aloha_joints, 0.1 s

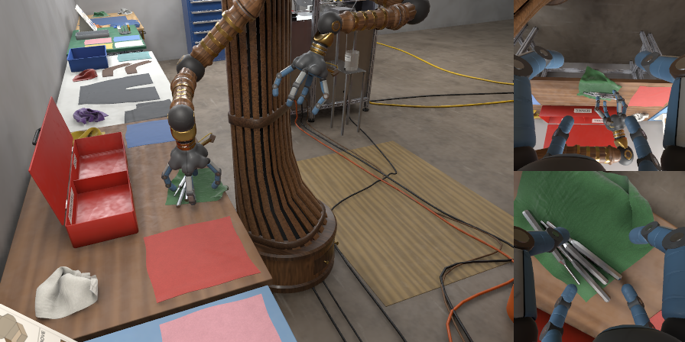R joints -18 -48 77 103 47 -101 5, -25 -682 892, -11 17 -98, 52 -83 -21, 120, tips 0 -70 179, 69 0 179, 0 69 179, -70 0 179. L joints -9 73 -98 117 72 -65 -47, 197 -319 1109, -28 -34 -90, 95 4 -31, 139, tips 0 80 179, 79 0 179, 0 -79 179, -79 0 179. Torso joints 532. Base. Camera 715 -1546 1599, -42 75 -51, 88 47 -3
[-0.160, 1.270, -1.712, 2.042, 1.256, -1.129, -0.827, 0.71, 0.000, 0.080, 0.179, 0.079, 0.000, 0.179, 0.000, -0.079, 0.179, -0.079, 0.000, 0.179, -0.313, -0.835, 1.340, 1.805, 0.821, -1.768, 0.082, 0.61, 0.000, -0.070, 0.179, 0.069, 0.000, 0.179, 0.000, 0.069, 0.179, -0.070, 0.000, 0.179, 0.532, 0.000, 0.000, 0.000]

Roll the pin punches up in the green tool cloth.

[-0.160, 1.270, -1.712, 2.041, 1.257, -1.129, -0.827, 0.71, 0.000, 0.080, 0.179, 0.080, 0.000, 0.179, 0.000, -0.079, 0.179, -0.080, 0.000, 0.179, -0.286, -0.835, 1.321, 1.814, 0.814, -1.757, 0.071, 0.61, 0.000, -0.070, 0.179, 0.070, 0.000, 0.179, 0.000, 0.070, 0.179, -0.070, 0.000, 0.179, 0.532, 0.000, 0.000, 0.000]
